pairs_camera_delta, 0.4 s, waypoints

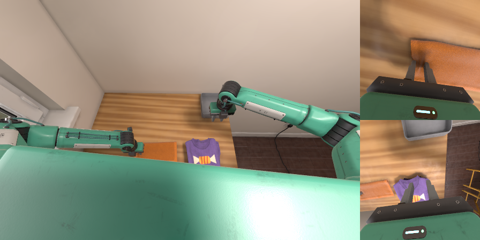R 196 -5 738, 0 50 87, 100 -3 2, 34. L -257 199 854, 0 49 87, 100 -2 1, 22. Base. Head 6 60. Camera 857, 0 -50 -87

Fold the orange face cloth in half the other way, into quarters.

R: position x=+0 y=+0 z=+0 | L: position x=+5 y=+1 z=+2 rotation rx=-0.1 ry=+0.0 rz=+0.0 grip=-6 | base forward=+0 left=+0 turn_left=+0.0
